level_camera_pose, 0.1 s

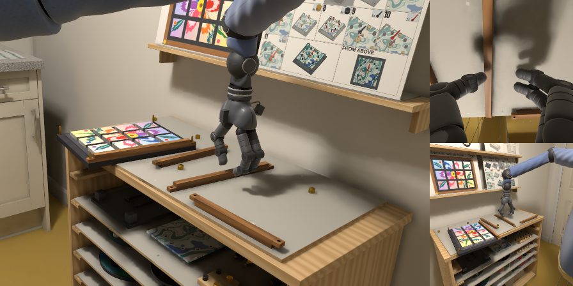R 74 437 1083, -1 100 0, 58 1 -81, 55, tips 0 -41 169, 15 36 167, -15 37 166. Base. Camera 493, 2 33 94, 100 -7 0
R518609521499600500558501419055t500500500i500500500m500500500 B500500500

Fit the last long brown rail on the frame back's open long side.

R517609523499600500558501419039t500509490i500491493m500491493
